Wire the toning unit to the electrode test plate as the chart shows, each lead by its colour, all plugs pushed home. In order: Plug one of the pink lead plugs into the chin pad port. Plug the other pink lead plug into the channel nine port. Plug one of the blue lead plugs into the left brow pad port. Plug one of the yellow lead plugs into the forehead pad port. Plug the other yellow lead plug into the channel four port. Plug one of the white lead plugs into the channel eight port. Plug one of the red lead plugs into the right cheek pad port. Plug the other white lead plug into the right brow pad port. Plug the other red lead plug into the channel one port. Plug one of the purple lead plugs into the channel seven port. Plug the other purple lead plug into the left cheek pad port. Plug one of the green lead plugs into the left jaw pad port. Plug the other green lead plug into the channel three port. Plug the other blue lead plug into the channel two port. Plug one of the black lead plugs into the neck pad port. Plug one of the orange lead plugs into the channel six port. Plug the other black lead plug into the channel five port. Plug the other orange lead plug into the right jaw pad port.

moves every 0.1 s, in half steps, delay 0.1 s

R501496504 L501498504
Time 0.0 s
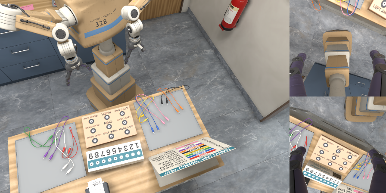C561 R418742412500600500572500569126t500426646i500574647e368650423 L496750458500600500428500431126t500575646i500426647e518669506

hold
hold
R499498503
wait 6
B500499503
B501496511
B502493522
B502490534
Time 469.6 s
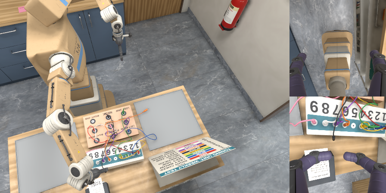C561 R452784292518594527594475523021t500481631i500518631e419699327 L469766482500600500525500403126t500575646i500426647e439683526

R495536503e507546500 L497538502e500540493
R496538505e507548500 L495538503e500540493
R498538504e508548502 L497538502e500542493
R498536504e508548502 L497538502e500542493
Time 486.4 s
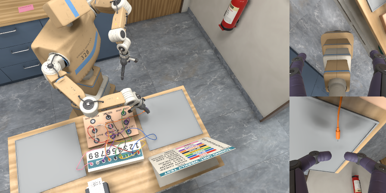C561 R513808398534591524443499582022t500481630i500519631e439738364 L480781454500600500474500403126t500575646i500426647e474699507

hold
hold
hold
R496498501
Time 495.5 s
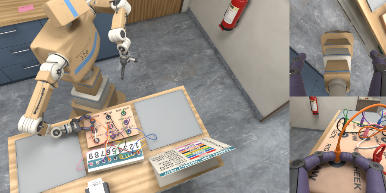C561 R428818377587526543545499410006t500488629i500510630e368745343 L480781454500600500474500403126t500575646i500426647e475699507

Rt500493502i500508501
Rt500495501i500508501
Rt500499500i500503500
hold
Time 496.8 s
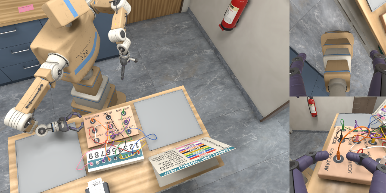C561 R414798371588529538537510408040t500472632i500528634e361723343 L480781454500600500474500403126t500575646i500426647e475699507

R485400452516538530500
R489432430496538527500
R492462416479534519500t500499501
R494480420466530511500
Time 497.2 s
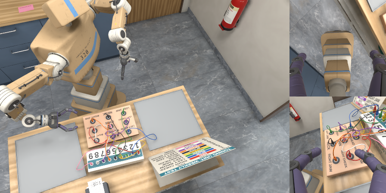C561 R411779360587547517506525403068t500458645i500543645e362693353 L480781454500600500474500403126t500575646i500426647e475699507

R494496434466524506500t500499500
R496510455473518504500t500499500
R498514472484510501500
R499506488
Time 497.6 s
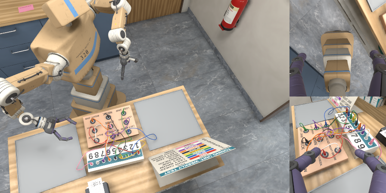C561 R410778344584553491487503401069t500457645i500543645e361688356 L480781454500600500474500403126t500575646i500426647e475699507

hold
hold
hold
R498498504
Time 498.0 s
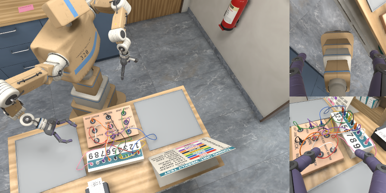C561 R410779342584553488486501401070t500457645i500543645e361689356 L480781454500600500474500403126t500575646i500426647e475699507

hold
hold
hold
hold
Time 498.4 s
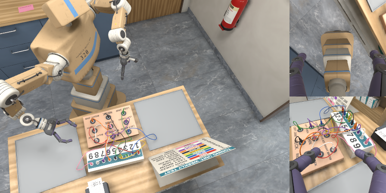C561 R410780342584553488486501401070t500457645i500543645e361690356 L480781454500600500474500403126t500575646i500426647e475699507

hold
hold
hold
hold
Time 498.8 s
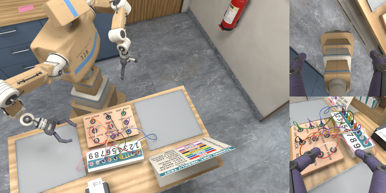C561 R410780343584553488486501401070t500457645i500543645e361690356 L480781454500600500474500403126t500575646i500426647e475699507

done
